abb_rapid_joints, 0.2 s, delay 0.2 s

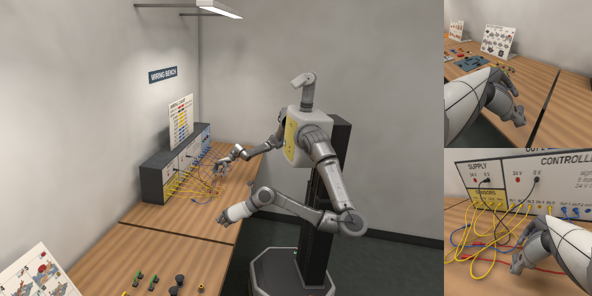R joints -8 48 -28 122 17 -40 77, 499 -268 52, 16 58 -80, 96 -27 0, 12, tips 16 31 122, 18 71 123, 7 47 80, -11 43 71. L joints -18 52 -1 136 26 -57 84, 483 396 184, 34 -49 -80, -82 -57 0, 12, tips 17 -31 122, 18 -71 123, 7 -46 80, -11 -43 71. Torso joints 804. Base. Camera 533 1416 932, -3 -93 -37, -100 2 2
T_ROB_R: MoveAbsJ [-7.6,48.2,-28.2,121.7,17.0,-39.9,76.7], vmax, fine, tool0;
T_ROB_R: g_MoveTo 12.1;
T_ROB_R: Set_thumb [16.4,30.8,121.9];
T_ROB_R: Set_index [18.1,71.1,123.3];
T_ROB_R: Set_middle [6.8,47.1,80.0];
T_ROB_R: Set_ring [-10.8,43.4,71.1];
T_ROB_L: MoveAbsJ [-18.1,52.3,-0.8,136.3,25.8,-57.4,83.9], vmax, fine, tool0;
T_ROB_L: g_MoveTo 11.5;
T_ROB_L: Set_thumb [16.5,-31.1,121.7];
T_ROB_L: Set_index [17.8,-71.2,123.1];
T_ROB_L: Set_middle [6.8,-46.4,80.0];
T_ROB_L: Set_ring [-11.1,-43.5,71.1];
Set_torso [803.9];
Set_base [0.0,0.0,0.0];

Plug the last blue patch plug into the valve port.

T_ROB_R: MoveAbsJ [-7.1,48.6,-29.4,119.3,18.4,-37.0,74.6], vmax, fine, tool0;
T_ROB_R: g_MoveTo 12.3;
T_ROB_R: Set_thumb [16.4,30.5,121.9];
T_ROB_R: Set_index [18.0,71.3,123.2];
T_ROB_R: Set_middle [6.5,47.2,79.9];
T_ROB_R: Set_ring [-10.8,43.4,71.2];
T_ROB_L: g_MoveTo 11.1;
T_ROB_L: Set_thumb [16.7,-31.0,121.7];
T_ROB_L: Set_index [17.8,-70.6,123.0];
T_ROB_L: Set_middle [6.7,-46.6,80.3];
T_ROB_L: Set_ring [-11.1,-43.3,70.5];
Set_base [-0.1,-0.2,0.0];
